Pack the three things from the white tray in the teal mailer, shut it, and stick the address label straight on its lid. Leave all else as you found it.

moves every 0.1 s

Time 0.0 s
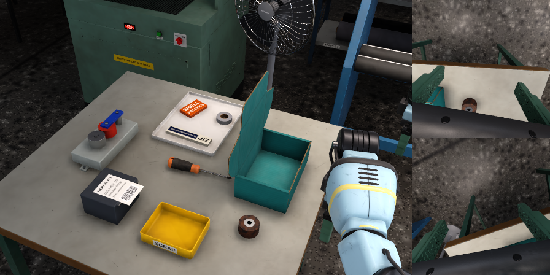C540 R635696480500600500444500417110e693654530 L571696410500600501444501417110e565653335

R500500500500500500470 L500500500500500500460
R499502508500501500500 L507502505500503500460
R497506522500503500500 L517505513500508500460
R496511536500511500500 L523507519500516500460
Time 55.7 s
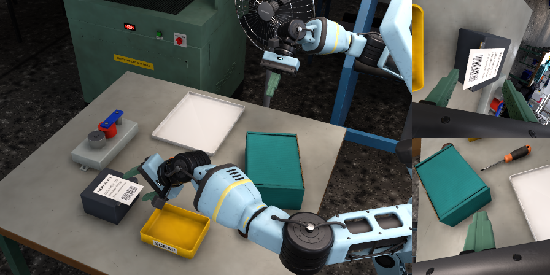C540 R548697538467570436411500546000e640682584 L451714451430564531441423526069e548682385

L488512505
L490510504
L495505502500499500500
hold
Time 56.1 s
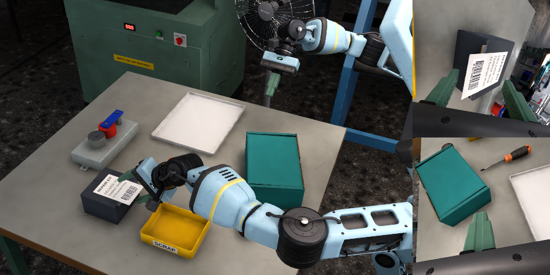C540 R548697538467570436411500546000e640682584 L448717453430564531441424526069e547684390

L500500500
L500500500500500500460
L500500500500500500460
L500500501500500500460
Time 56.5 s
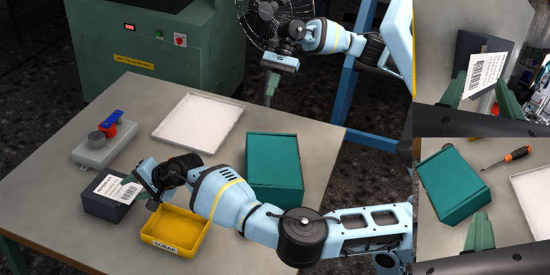C540 R548697538467570436411500546000e640682584 L448717453430565531441424526039e547684390

L499500500500500500460
L498500501500500501468
L496503501
L498502501500500500500
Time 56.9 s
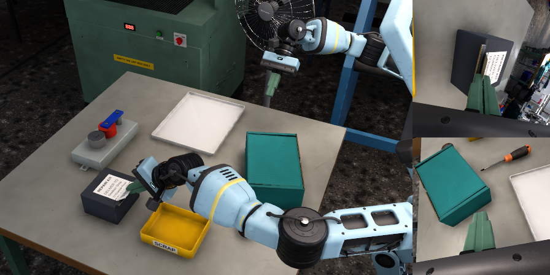C540 R548697538467570436411500546000e640682584 L448717453430564531441423526000e547684390

hold
hold
hold
R496503487500496500500 L498493500
R492505472500491500500 L497484501
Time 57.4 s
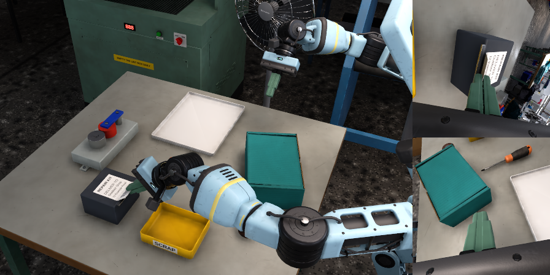C540 R548698536468570436410500544000e639682583 L448716453430565531441424526000e547683390

R489507459500486500500 L494475503
R487507453500484500500 L491473504
R487508450500483500500 L488467505
R487508452500484500500 L489463506
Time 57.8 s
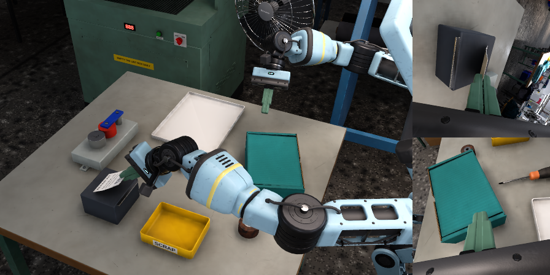C540 R543701516484570430403500522000e625683570 L444704454430564531441424526000e546678397

R489507459500486500500 L505468509
R492505468500489500500 L524477511500499501500e501487484
R496503482500494500500 L537488511500498501500e503490471
R498501493e497499494 L545496513500497500500
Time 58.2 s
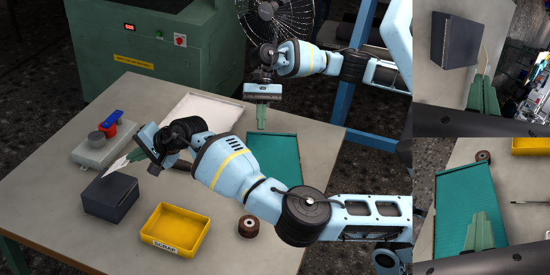C540 R539703502496569428400500506000e615683557 L452693459429564530441423525000e547672393

Re501497500 L550500514500496499500
R500498500500500501500 L553497516500495499500
L555501515500494499500
L555499515500493500500
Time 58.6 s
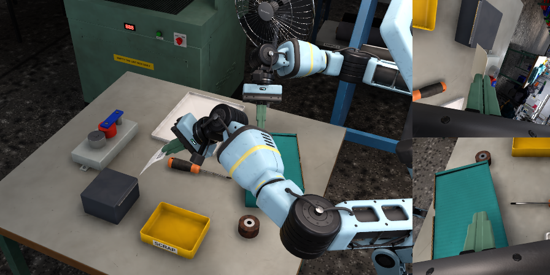C540 R539703501496569428400500506000e615682557 L475693466427564525439423521000e549670385

L554498515500493500500
L555496516500493499500
L555496515500493499500
L555497515500493499500
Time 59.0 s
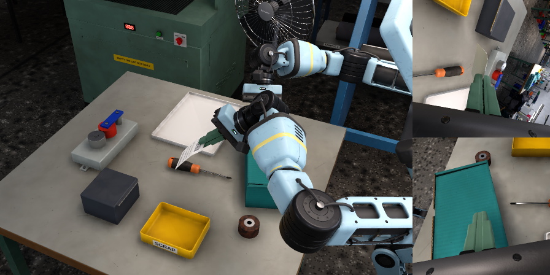C540 R539703502496569428400500506000e615682557 L498691472425564517438423514000e548668388

L556498515499493499500
L556499516499493500500
L556500516500493500500e500487532
L555501515500494499500e505474532
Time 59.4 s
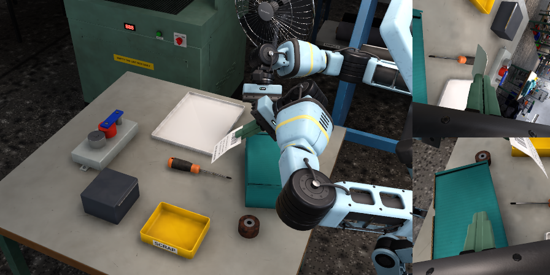C540 R539703502496569428400500506000e615682557 L522690479424564509437423507000e548663400

L555503514500495499500e511463534
R500500500 L554505514499496500500e514464537
L545506511499497500500e513473532
L532506508e512480523
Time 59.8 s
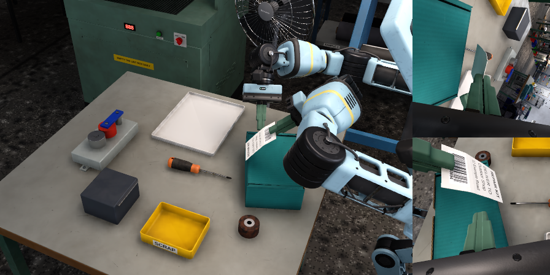C540 R539703502496569428400500506000e615682557 L545692485423564505436423504000e553649415

L517504504e508487512
L506501502
hold
L500500500
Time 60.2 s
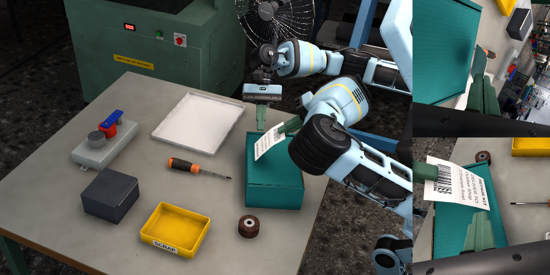C540 R539703502496569428400500506000e615682557 L549693486423564504436423504000e555646418

hold
R500502497 L500509502
R499506492 L499520504
R499509487 L503528504
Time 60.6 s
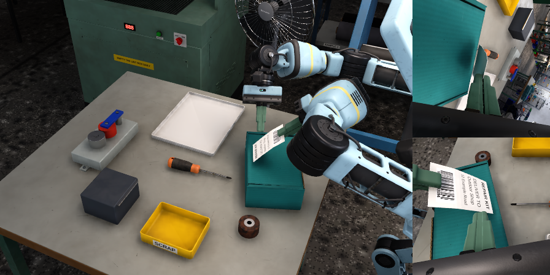C540 R539704501496569428400500506000e615683557 L549696487424564504436423504000e555648420

R499510485 L510530501e499509513
R499510485 L515528499e503501514
R499511485 L514525499e504500514
R499511486 L511522499e502504512
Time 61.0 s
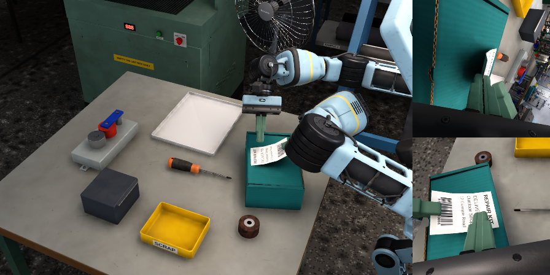C540 R538708494496570428400500506000e614685555 L554708487424564504436423504000e555650426

R499511487 L507518499
R499513489 L504512500
R499514492 L502505500
R500513495
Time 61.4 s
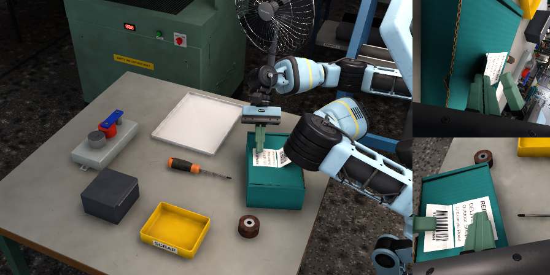C540 R538715489496570428400500506000e613688553 L556715487423564504436423503000e555653428

R500511498 L500501500500500500514
R500508500
hold
L499500500
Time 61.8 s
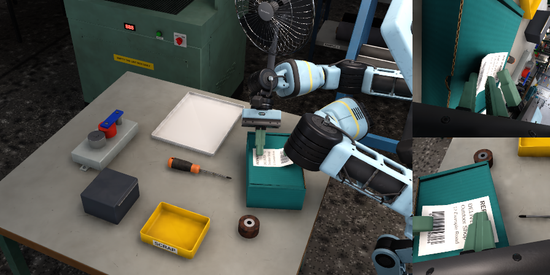C540 R538716488495569428400499506000e613689553 L557715487423564505436423503014e555653428

hold
hold
hold
L508493499
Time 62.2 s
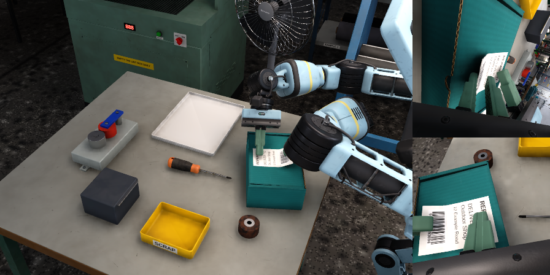C540 R538716488495569427400499506000e613689553 L557715487423564505436423503014e555653428

L516486499e509483506
L517485499e513476507
L512489499e510482504
L503494500
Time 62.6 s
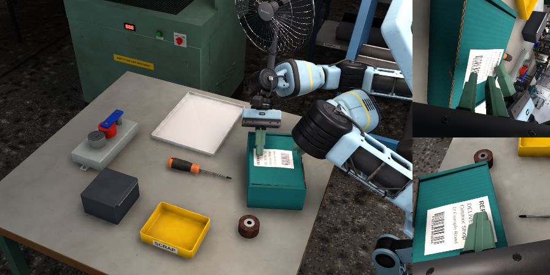C540 R538716488495569427400499506000e613689553 L563709487423564505436423504014e559646431

L494497501500500499486
L482498502
L472499502
L468507501
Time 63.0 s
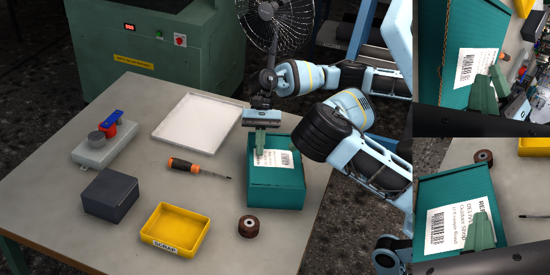C540 R538716488495569427400499506000e613690553 L557708487424565505436424503000e557646426

L470516502
L477518502
L486515501e497506499
L493513501
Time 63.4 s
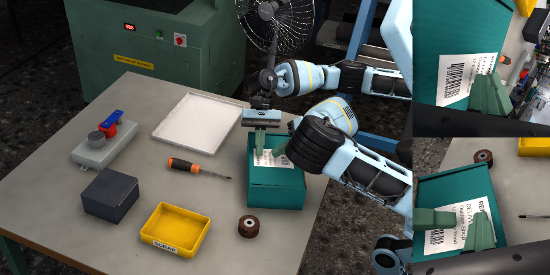C540 R538716488495569427400499506000e613689553 L547714488424565504435424503000e555650423

L498512500
L499508500
hold
hold
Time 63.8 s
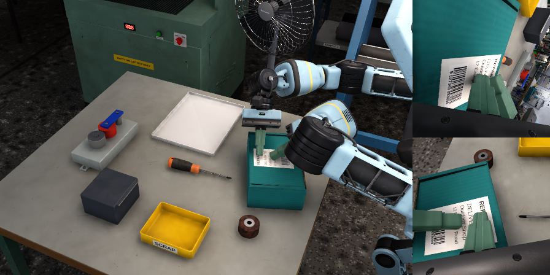C540 R538716488495569427400499506000e613689553 L546717488423564505436423503000e554651424

L501499500
L504493500
L513493499
L522497499
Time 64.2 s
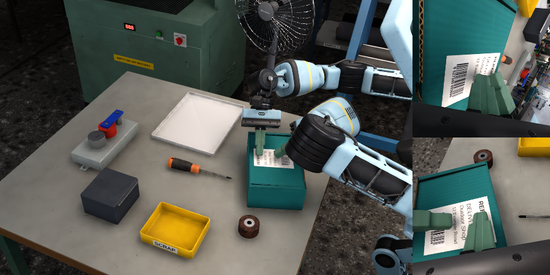C540 R538716488495569427400499506000e613689553 L550715487424564505436424503000e555650424

L521502499
L515505499
L507508500
L501510500
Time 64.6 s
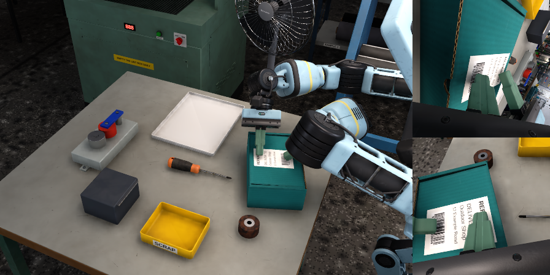C540 R538716488495569427400499506000e613689553 L556717487424564505436424504000e556651429

L499507500
hold
hold
R499497502501500499540 L500494499499500499540e503492498
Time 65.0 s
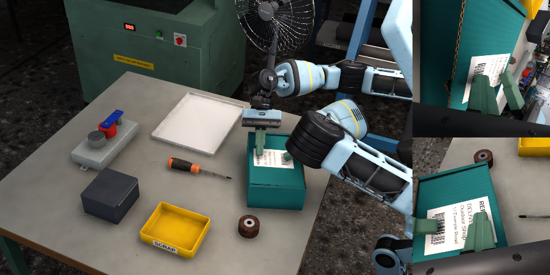C540 R538716488495569428400499506000e613689553 L556717487423564505436423503000e556652429

R500486505501500499540 L502482498499500499540
R501472514501500500540 L508470492500500500540
R502466526501500500540 L515464485500500500540
R502465533500500500540 L519461482500500500540
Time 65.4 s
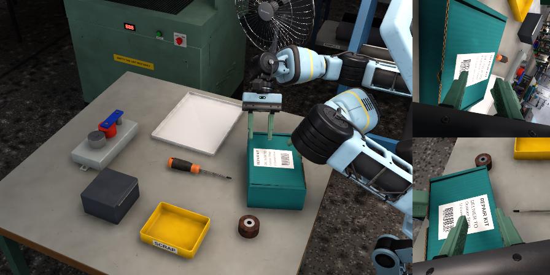C540 R538704496496570428400500506051e614684555 L561704483424564505436423504048e558644425

R502466533500500500526 L520461482500500500529e510474484
R501473527 L516469485e510478487
R501482518 L511479490
R500492509 L505490494
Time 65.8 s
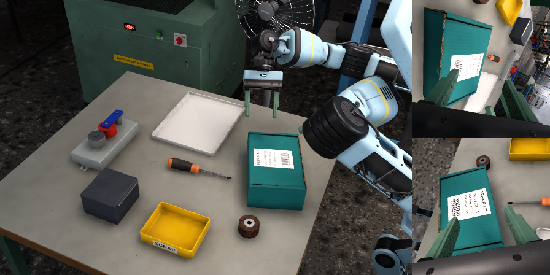C540 R539694506496570428400500506070e615677557 L567691477423564505436423504070e561636419

hold
R500500500
hold
hold
